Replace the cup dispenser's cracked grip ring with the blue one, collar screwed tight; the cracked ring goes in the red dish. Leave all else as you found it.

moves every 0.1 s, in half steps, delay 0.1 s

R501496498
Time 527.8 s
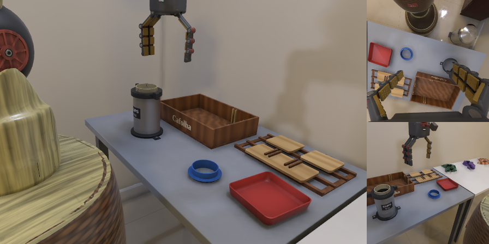C522 R490534453500600500420500560132e447413371

R496500507500514500500
R487506525500534500500
R480510544500560500500
R475512556502584499500
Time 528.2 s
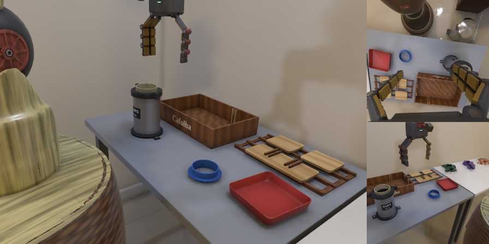C522 R488535457500600499432501574132e448414374

R475514556502598499500
R476512551502602501500
R477510549502600501500
R477510547502600501500
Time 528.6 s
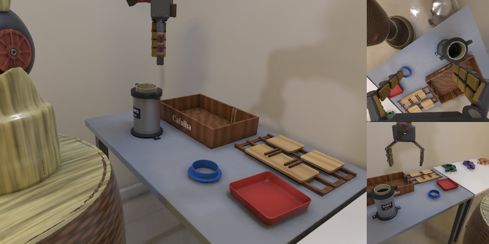C522 R482539470500600499499501600132e449417383

R477510549502600499500
R478510551502600499500
R476512551502600499500
R475514554502600501500
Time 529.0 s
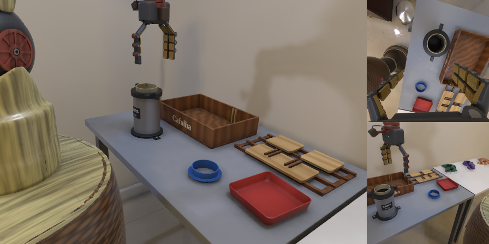C522 R478541480501600500561500579132e449421392

R474520558502588501500
R473532563501570502500
R476538551500544500500
R483534534502518499500
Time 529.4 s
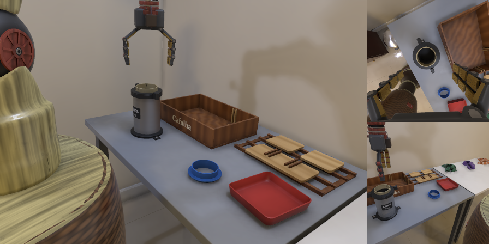C522 R472548495500600499598500522132e449427404

R492518515
hold
R501496496
hold
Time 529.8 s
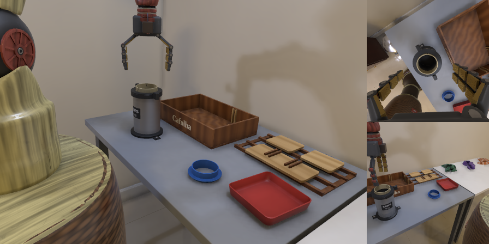C522 R470552498500600500598500518132e449431408

hold
hold
hold
R501492496
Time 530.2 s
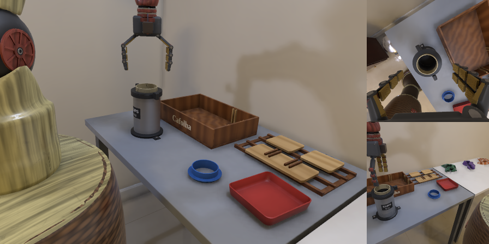C522 R470552498500600500598500518132e449431409

R500492494
hold
hold
R499502498
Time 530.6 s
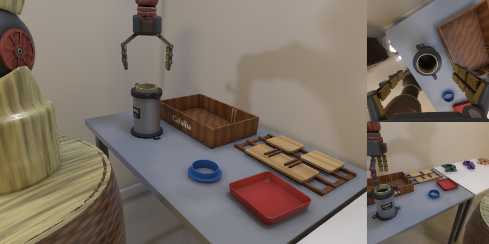C522 R470551498500600500598500518132e449430408

R499520498
R499544496
R499568496
R498578499500500500460
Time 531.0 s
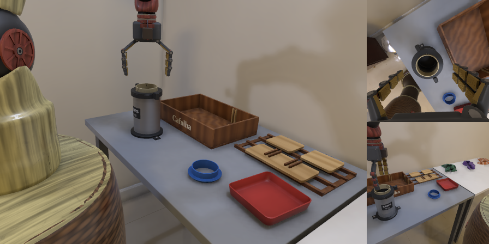C522 R470559498500600500598500518132e449432410

R499566496500500500460
R499540496502500499460
R501514496
R501500496502500499460
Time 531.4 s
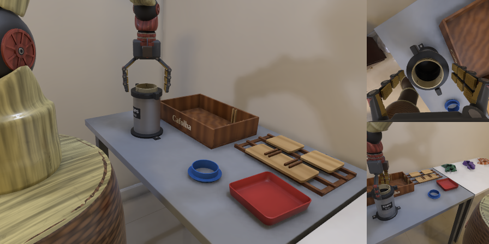C522 R470572498500600499598500518125e451438416

R501494498502500499460
R501496498500500500460
R501498498500500500490
R501498498500500500490
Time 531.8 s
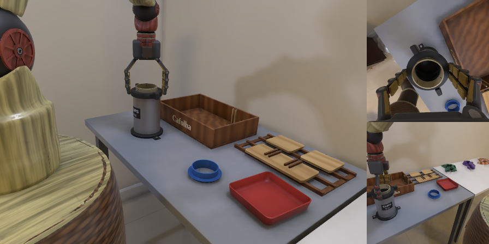C522 R470571498500600500598500518112e451439416

R501498498500500500490
hold
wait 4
R501498498500488500500
R501498498501474502500
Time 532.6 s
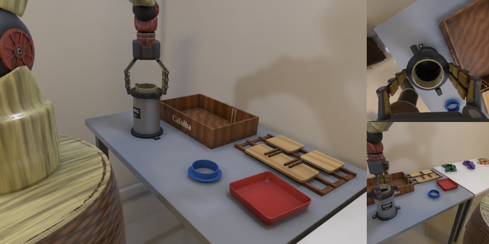C522 R470571498501600500598500519112e451439416

R501496498501456502500
R501496498501440502500
R501496498500420500500
R501496498500404500500
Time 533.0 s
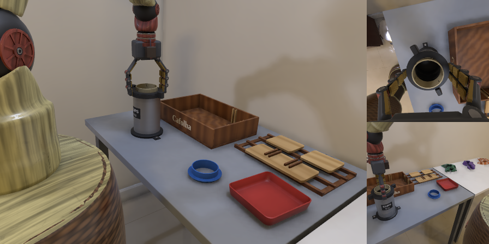C522 R470571498500600500584500554112e451439416

R499496496500398500500
R499496496500396500500
R499496496500396500500
R499496496500396500500
